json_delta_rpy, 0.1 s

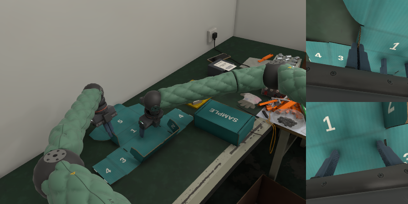R 878 -146 767, 30 2 -95, 6 -100 0, 84. L 949 15 806, -30 -2 -95, 5 -100 1, 2. Base. Camera 158 338 1557, 65 -48 -59, -65 -76 -10

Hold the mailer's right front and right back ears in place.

{"left": {"position": {"x": -4.1, "y": -0.5, "z": 2.6}, "rotation": {"roll": -0.1, "pitch": -2.5, "yaw": 0.1}, "grip": 0.05}}
